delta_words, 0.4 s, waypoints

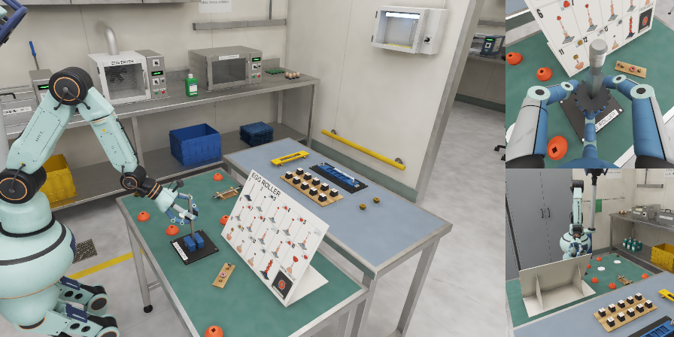R -217 755 1004, 77 64 -2, -34 38 -86, 42, tips 0 -26 147, 29 13 147, -24 15 143. Base. Camera 902, 1 48 88, 100 -1 0

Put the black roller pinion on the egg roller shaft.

R right 4 down 56 tipright 1 close 15t500509496i486493495m504497501 B501500500
